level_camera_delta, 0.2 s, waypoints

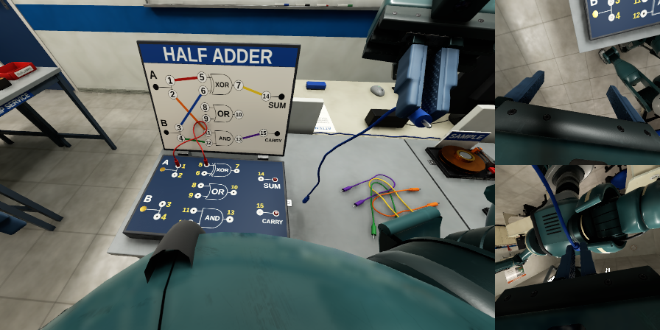R 166 94 154, -34 39 -86, 93 2 -36, 11. L -402 259 131, 1 100 1, 87 0 -50, 110. Base. Head -17 50. Camera 533, 0 77 64, 100 0 0

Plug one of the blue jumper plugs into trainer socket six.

R471492512498501501489 B500500500 E501500
